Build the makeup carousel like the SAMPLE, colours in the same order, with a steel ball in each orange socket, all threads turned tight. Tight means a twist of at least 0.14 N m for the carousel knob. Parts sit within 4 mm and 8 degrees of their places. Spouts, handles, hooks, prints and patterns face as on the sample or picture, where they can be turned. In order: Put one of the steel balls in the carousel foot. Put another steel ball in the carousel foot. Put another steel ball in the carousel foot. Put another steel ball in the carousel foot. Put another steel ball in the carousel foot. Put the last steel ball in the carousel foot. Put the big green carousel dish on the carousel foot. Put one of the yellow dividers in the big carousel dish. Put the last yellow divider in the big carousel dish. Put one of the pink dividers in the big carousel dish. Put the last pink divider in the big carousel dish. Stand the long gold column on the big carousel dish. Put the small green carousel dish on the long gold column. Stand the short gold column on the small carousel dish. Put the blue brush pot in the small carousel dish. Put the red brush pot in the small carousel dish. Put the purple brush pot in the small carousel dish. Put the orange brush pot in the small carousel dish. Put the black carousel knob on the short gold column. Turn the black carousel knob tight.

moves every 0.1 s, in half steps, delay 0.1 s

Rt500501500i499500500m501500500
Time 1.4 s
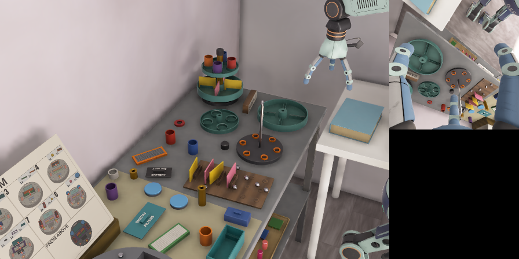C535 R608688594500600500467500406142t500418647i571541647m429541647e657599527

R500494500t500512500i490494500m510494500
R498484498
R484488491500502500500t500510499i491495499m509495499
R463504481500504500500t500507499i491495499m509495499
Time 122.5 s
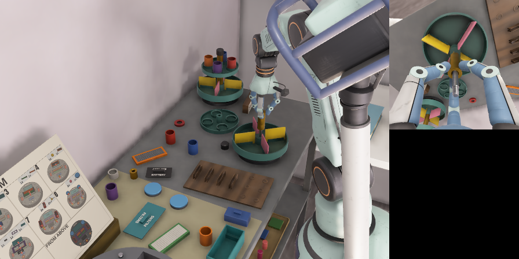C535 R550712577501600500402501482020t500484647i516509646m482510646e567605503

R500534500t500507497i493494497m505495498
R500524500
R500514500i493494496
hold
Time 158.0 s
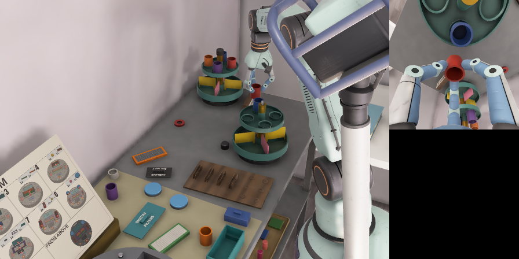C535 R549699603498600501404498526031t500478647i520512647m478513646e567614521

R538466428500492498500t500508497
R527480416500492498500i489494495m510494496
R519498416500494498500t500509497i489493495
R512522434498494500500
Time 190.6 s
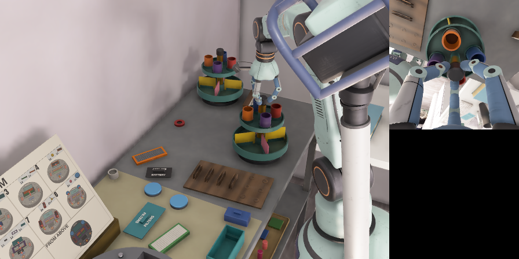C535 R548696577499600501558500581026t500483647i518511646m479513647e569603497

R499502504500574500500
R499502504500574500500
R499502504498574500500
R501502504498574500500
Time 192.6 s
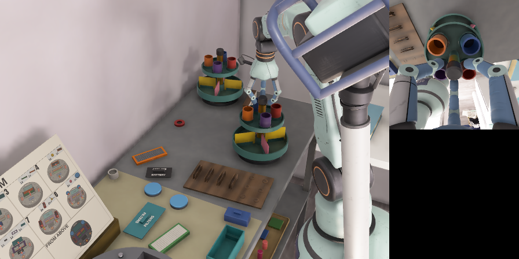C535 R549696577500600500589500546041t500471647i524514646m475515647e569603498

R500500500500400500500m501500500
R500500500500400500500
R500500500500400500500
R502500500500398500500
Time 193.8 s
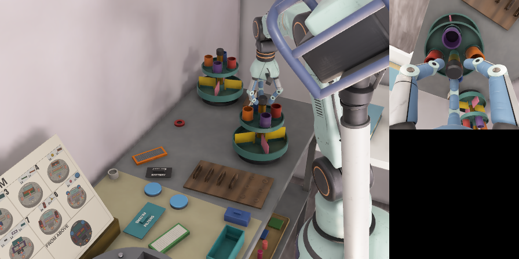C535 R549696577500600500407500537040t500472647i524514646m476514647e569603498

R500500500500400500500
R500500500500398500500
R500500500500400500500
R500500500500400500500
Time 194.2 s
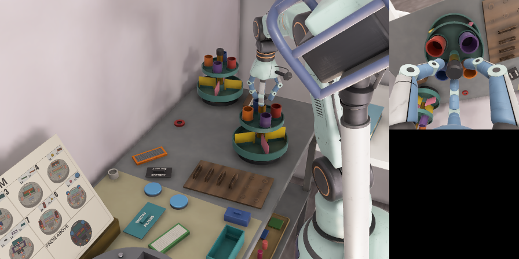C535 R549696577500600500407500463040t500472647i524514646m476514647e569603498

R500500500500400500500
R500500500500400500500
R500500500500402500500
R500500500500426500500
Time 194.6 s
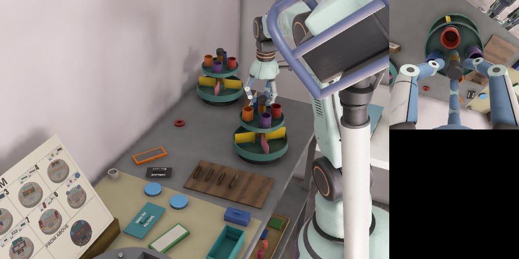C535 R549696577500600500459500409040t500472647i524514646m476514647e569603498

R500500500500468500500
hold
R500500500500500500500
hold
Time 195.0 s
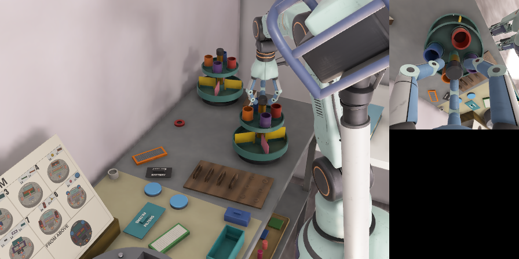C535 R549696577500600500491500400040t500472647i524514646m476514647e569603498

Rt500502500m501499500
Rt500506500i496498501m504497500
Rm504497500
Rt500506500i496498500m505497500
Rt500506500i495497500m505497500
Rt500506500i495497500m505497500
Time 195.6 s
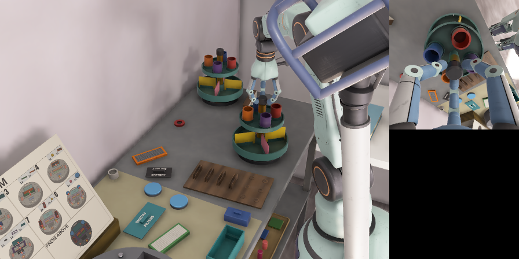C535 R549696577500600500491500400031t500478647i521512647m480512647e569603498

Rt500502499i499499499m502499499
Rt500511495i487492493m514492493
Rt500520489i477486485m524486484
Rt500526485i470483479m531482478
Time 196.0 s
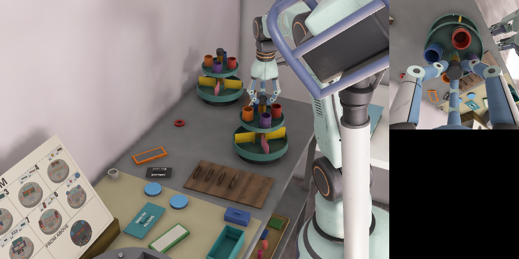C535 R549696577500600500491500400026t500480647i519511646m481511647e569603498

Rt500522488i474485484m527484483
R500498500500528500500t500517491i479488488m522487487
R500498500500572500500
R500498500500600500500
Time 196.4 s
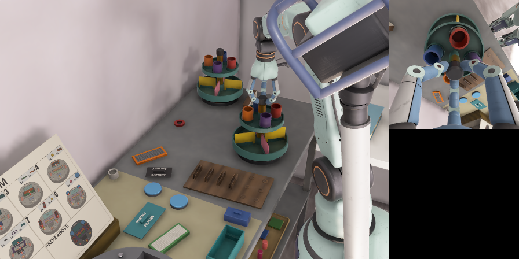C535 R549697577500600500476500403025t500481646i518510646m482511646e569603499

R500498500500608500500t500518491i477488487m522486486
R500498500500608500500t500521489i474486484m525484483
R500498500500608498500t500523488i472485482m527482481
R498498500500608498500t500524487i471484481m528482480
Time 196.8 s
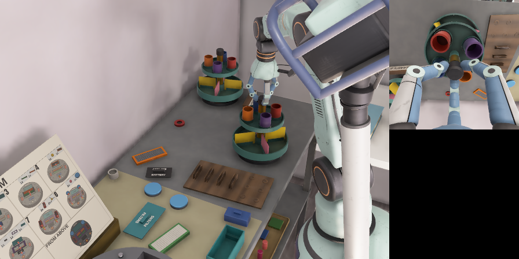C535 R550697577500600500413500451025t500481646i518510646m482511646e569603498

R498498500500606500500
R500498500500608500500
R498498500500608500500
R498498500500608500500
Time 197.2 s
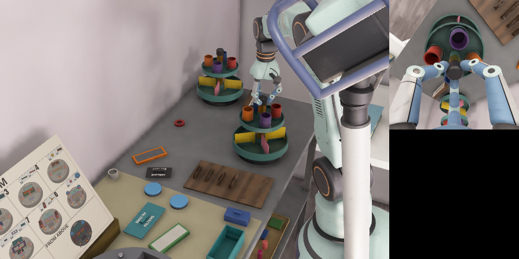C535 R550697577500600499405500530024t500481646i519510646m483511646e569603499

R498498502502608500500
R498500502500610500500i470485481
R498500502500610500500
R498500502500610500500
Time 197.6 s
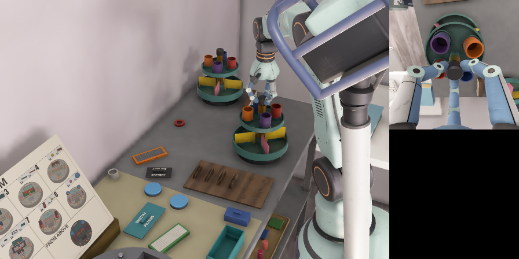C535 R550697577500600499457501590024t500481646i518510646m483510646e569603499

R498500502502608500500
R500500502502608500500
R500500502500608500500
R501500504500608500500
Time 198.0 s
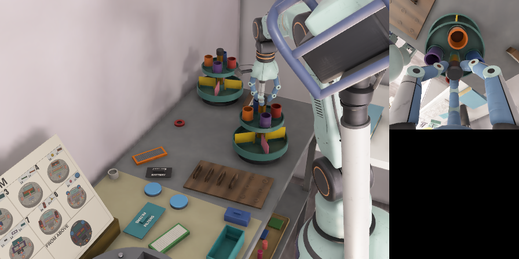C535 R549697577500600500536500593024t500481646i518510646m482510646e569603498

R501500504500610500500
R500500502502608500500
R502500502502606500500
R502500502500606500500
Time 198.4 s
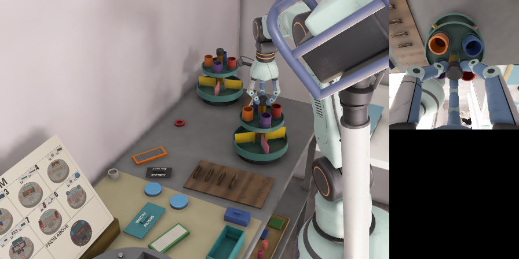C535 R549697577500600500593500537024t500481646i518510646m482510646e569603498

R502500502500608500500
R502500502500608500500
R502500502500608498500
R502500502500608498500
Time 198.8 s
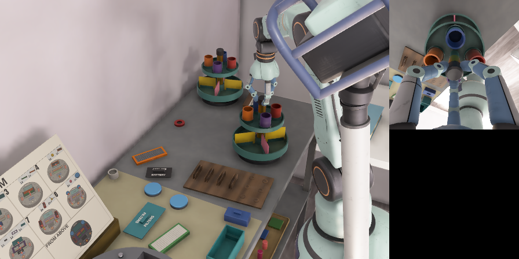C535 R549697577500600500590500457024t500481646i518510646m482510646e569603498

R502500500500608500500
R502500500500580500500
R502500500500536500500
hold
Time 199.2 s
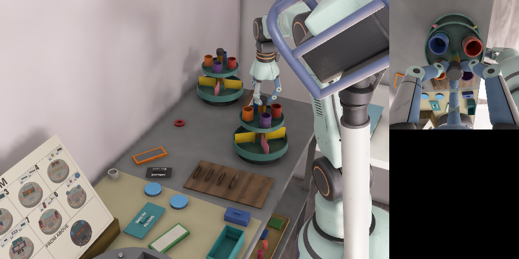C535 R549697577500600500545500411024t500481646i517511646m482510646e569603498

hold
R500498500t500518491i479489488m521487488
Rt500505498i493496497m507496497
R500498500500494498500t500499500i501500500m499501500
R500498500500482498500t500497500i503501500m497501500
R500498500500446500500t500494500i504502500m496502500
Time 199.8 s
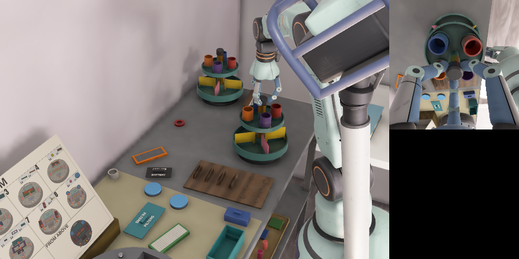C535 R549697577500600500546500411027t500479647i518511646m480511647e569603498

R500500500500412500500t500493500i506503500m495504500
R500500500500396500500
R500500500500392500500i502501500m499502500
R502500500500394500500
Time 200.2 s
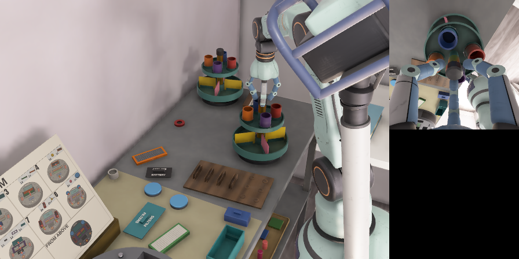C535 R549697577501600500587500451040t500472647i524514646m476514647e569603498

R502500500500392500500
R500500500498392500500
R500500500498394500500
R500500500500392500500
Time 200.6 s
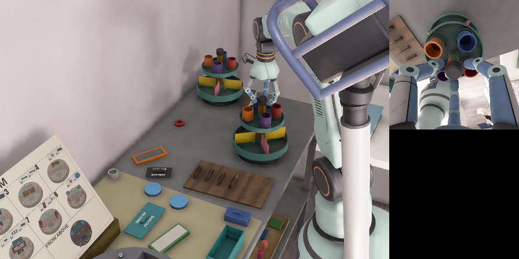C535 R550696577500600500596500529041t500472647i524514646m476514647e569603498

R500500500500392500500
R500500500500394500500
R500502500500392500500
R500500500500394500500
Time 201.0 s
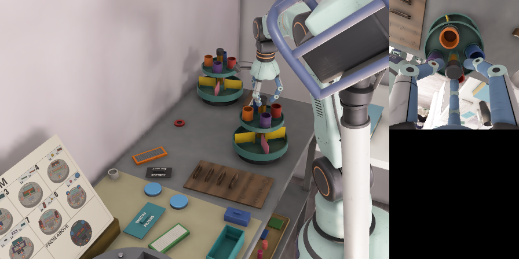C535 R550697577500600500545500589041t500472647i524514646m476514647e569603498

R500500500500394500500
R500500500500392500500
R500500500500392500500
R500500500500392500500
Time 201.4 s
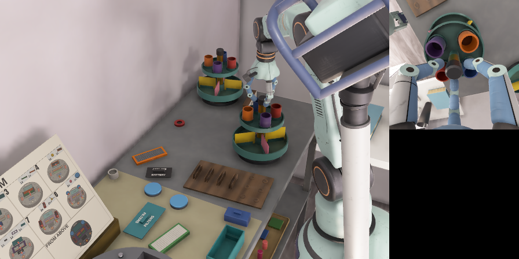C535 R550697577500600501466499594041t500472647i524514646m476514647e569603498

R500500500500394500500
R500500500500394500500
R500500500500392500500
R500500500500392498500
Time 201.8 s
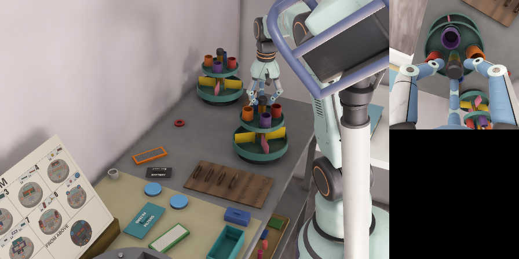C535 R550697577499600500409499540041t500472647i524514646m476514647e569603498

R500500500500394498500
R498500500500394500500
R500500500500392500500
R500500500500392500500
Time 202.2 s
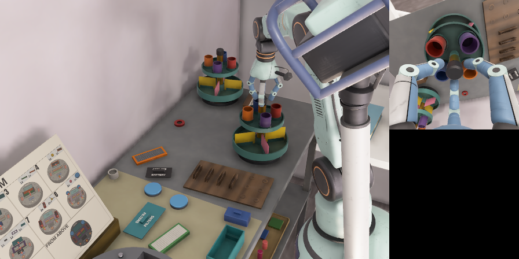C535 R549697577500600500408500461041t500472647i524514646m476514647e569603498

R500500500500394500500
R500500500500394500500
R500500500500400500500
R500500500500436500500
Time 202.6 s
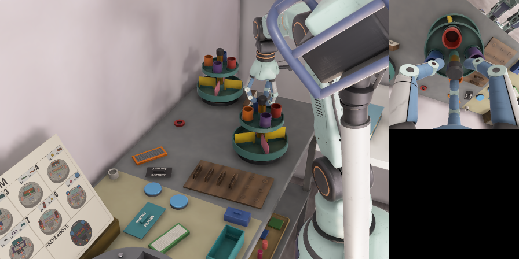C535 R550697577500600500464500407041t500472647i524514646m476514647e569603499

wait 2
R500500500500500500500
hold
Rt500506500i496498500m504497500
hold
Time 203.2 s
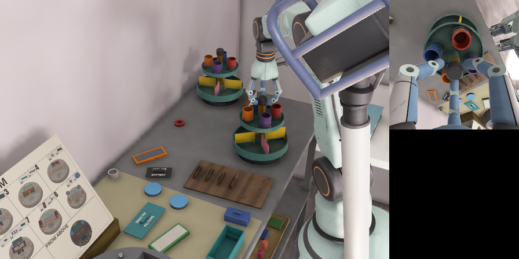C535 R550697577500600500492500400041t500472647i524514646m476514647e569603499

Rt500506500i496498500m504497500
Rt500506500i496497500m505497500
Rt500505500i496497500
Rt500501500i496497500m501500500
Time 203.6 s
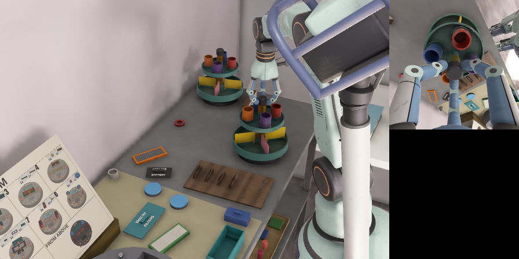C535 R550697577500600500492500400029t500478647i520512646m480512647e569603499

Rt500506497i494496497m507496496
Rt500515492i482490490m519489489
Rt500519491i479488487m523486487
Rm522487487
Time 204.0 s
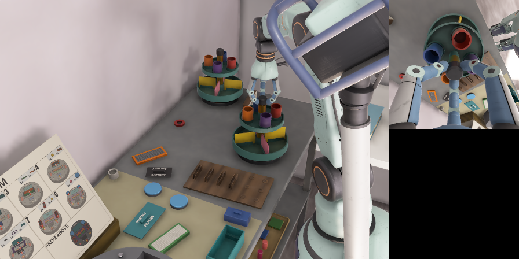C535 R550697577500600500492500400025t500480646i518511646m481511646e569604499

R500498498500508500500
R500498498500546500500
R500498500500586500500m521487488
R500498500500604500500
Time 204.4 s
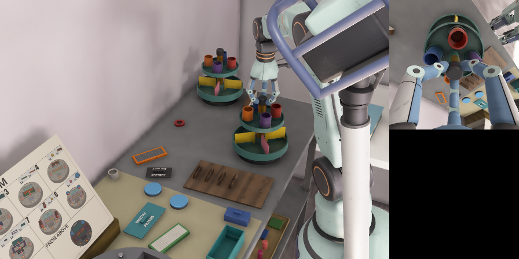C535 R550697577500600500469500405025t500481646i518510646m482511646e569603499

R500498500500608500500t500519490i477487486m523485486
R500500500500606500500t500522488i474486483m526484483
R498500500500608500500t500524487i471485481m528482481
R498498500500608500500
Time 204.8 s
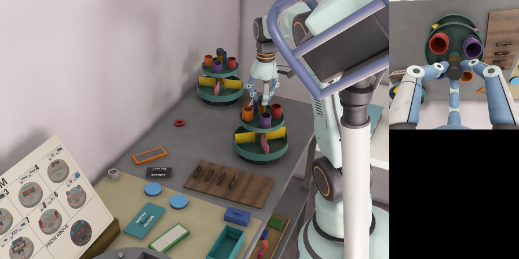C535 R550697577500600500410500457024t500481646i518510646m482511646e569603499

R498498500500610500500
R498500500500610500500
R498500500500608500500
R498498502500608500500
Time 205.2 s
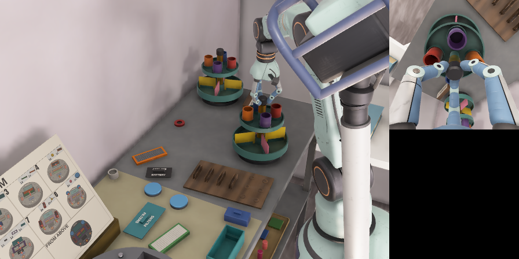C535 R550697577500600500407500537024t500481646i518510646m482511646e569603498

R498500502500610500500
R498500502500608500500
R498500502500608500500
R500500502500610500500
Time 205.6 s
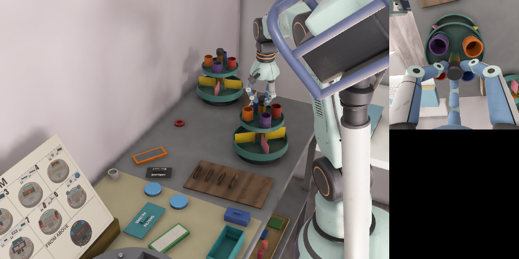C535 R549697577500600500464500593024t500481646i518510646m482510646e569603499

R500500502502608500500
R500500502502608500500
R500500502500608500500
R501500504500610500500
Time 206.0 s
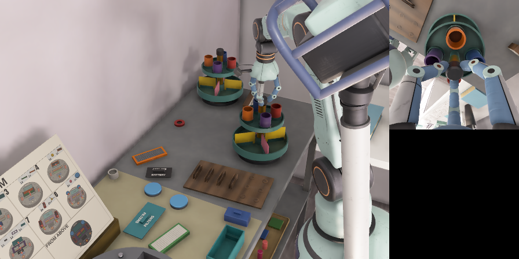C535 R549697577500600500543500590024t500481646i518510646m482510646e569603498

R501500504500610500500
R502500502500608500500
R502500502500608500500
R502500502500608498500
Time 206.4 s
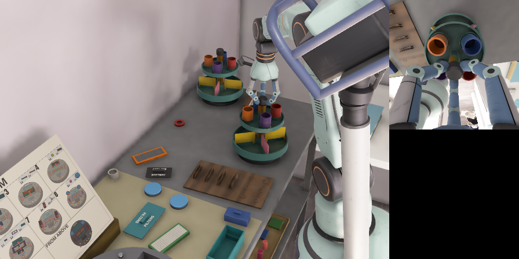C535 R549697577500600500596500529024t500481646i518510646m482510646e569603498

R502500502500608498500
R502500502500610500500
R502500500500610500500
R502500500500608500500
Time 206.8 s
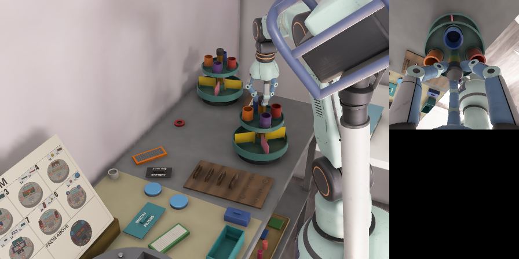C535 R549697577500600500586500450024t500481646i518510646m482510646e569604499

R502500500500600498500
R502500500500562498500
hold
hold
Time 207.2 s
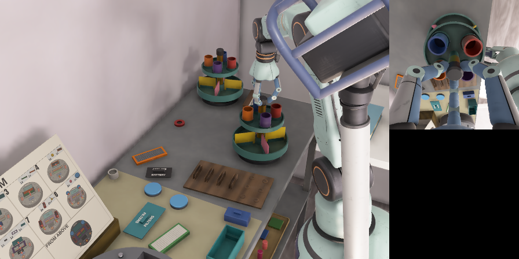C535 R549697577500600500545500411024t500481646i518510646m482510646e568604499

R500500500500500500500
hold
Rt500518491i477488487m522486487
Rt500506498i492496497m508495497
R502498500t500499500i501500500m499500500
R502498500500494500500t500497500i503501500m498501500
R500500500500480500500t500496500i504502500m496502500
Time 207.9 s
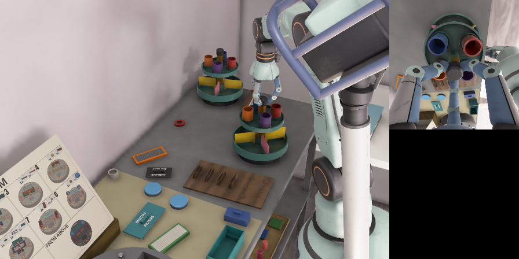C535 R549697577500600500544500410027t500479647i518511646m481511647e569604499

R500500500500446500500t500493500i506503500m495503500
R500500500500412502500t500494500i504502500m496503500
R500500500500396502500t500497500m498502500
R500500500500392500500
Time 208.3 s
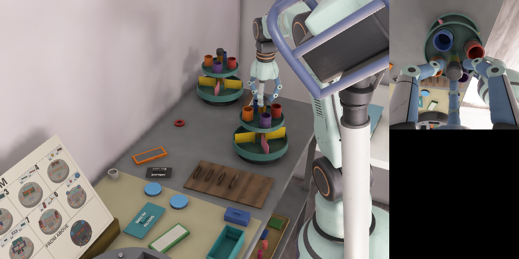C535 R549697577500600500575500434039t500473647i524513646m476513647e569603499

R500500500500394500500
R500500500500394500500
R500500500500394500500
R500500500500392500500
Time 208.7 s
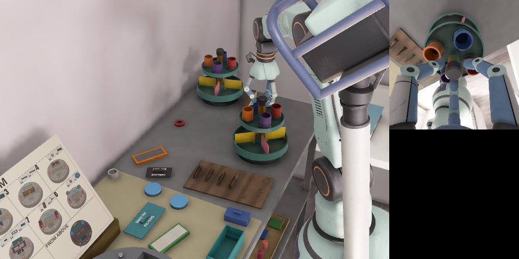C535 R550697577500600500600500509040t500472647i524514646m475514647e569603499

R500500500500394500500
R500500498500392500500
R500500498500392500500
R500500500500392500500
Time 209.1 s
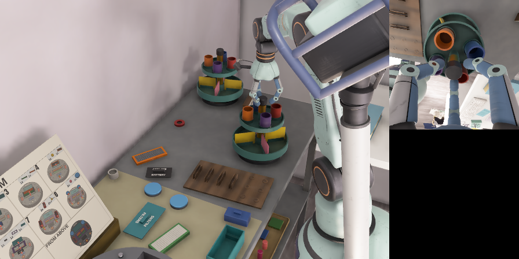C535 R549697577500600500562500579040t500472647i524514646m475514647e569603498

R500500502500394500500
R500500500500394500500
R500500500500394500500
R500500500500394500500
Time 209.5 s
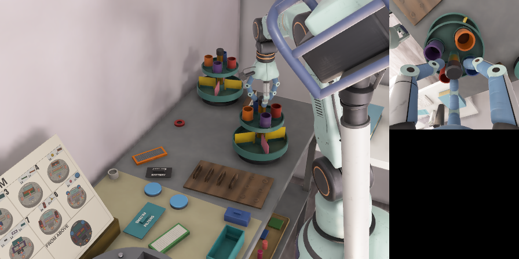C535 R550697577500600501485499599040t500472647i524514646m475514647e569603498

R500500500498392500500
R500500500500394500500
R500500500500392500500
R500500500500394500500
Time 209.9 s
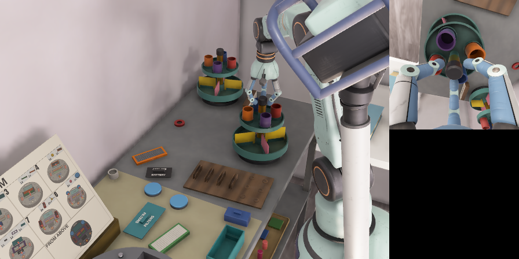C535 R549697577500600500418500557040t500472647i524514646m475514647e569603498

R500500500500394500500
R500500500500394500500
R500500500500392500500
R500500500500394500500
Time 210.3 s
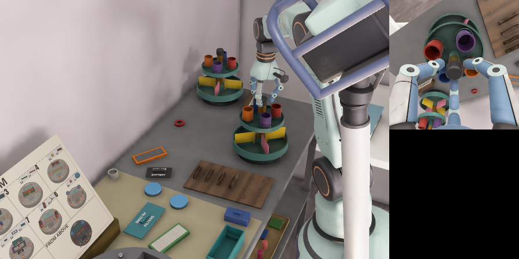C535 R549697577500600500402500479040t500472647i524514646m475514647e569603498

R500500500502392500500
R500500500502392500500
R500500500500392500500
R500500500500402500500
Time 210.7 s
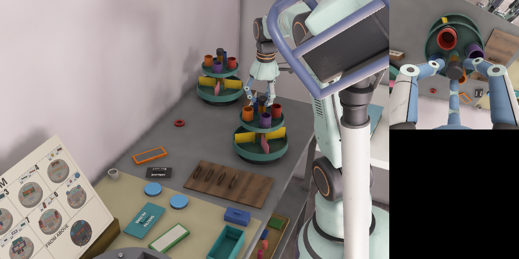C535 R550697577500600500448500414040t500472647i524514646m475514647e569603498

R500500500500438500500
hold
hold
hold
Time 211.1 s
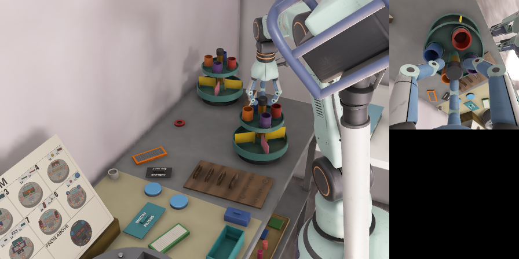C535 R549697577500600500493500400040t500472647i524514646m475514647e569603498

Rt500505500i496498500m505497500
hold
Rt500505500i496498500m505497500
Rt500505500i496498500m505497500
Rt500505500i496498500m505497500
